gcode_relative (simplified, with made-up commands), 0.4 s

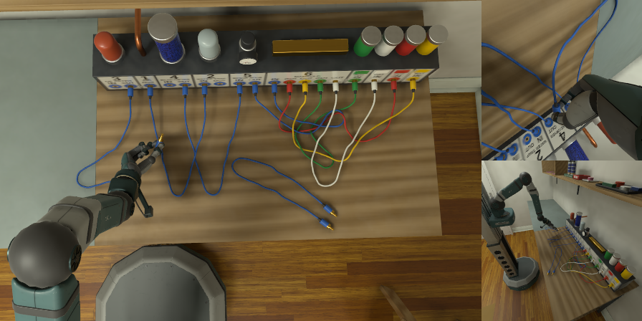R 588 -128 94, 64 -68 -36, 41 69 -59, 3, tips 15 34 124, 16 59 125, 7 45 63. Base. Camera 385 -340 1276, 13 -1 -99, -3 -100 1

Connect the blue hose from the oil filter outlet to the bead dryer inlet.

G91 G1 X72.9 Y-18.6 Z-15.5 A-17.3 B11.2 C16.3 S0.0
M100 (thumb) -0.3 2.1 -0.6
M100 (index) 0.9 -1.6 -1.3
